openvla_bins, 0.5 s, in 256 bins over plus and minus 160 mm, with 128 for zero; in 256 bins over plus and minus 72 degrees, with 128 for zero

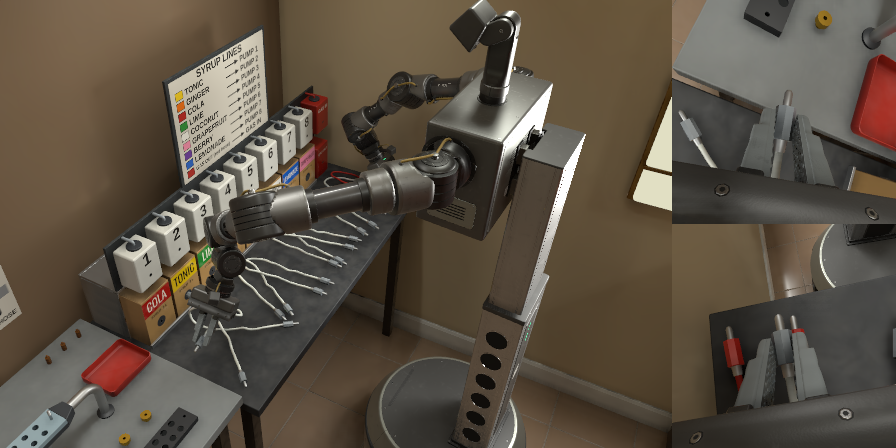R 210 -137 2187, 53 80 28, -45 55 -71, 16. L -328 280 1488, -34 93 13, -93 -35 12, 17. Camera 1295, 1 -78 -62

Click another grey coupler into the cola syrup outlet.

134 131 142 129 122 124 1 104 126 161 119 186 170 0
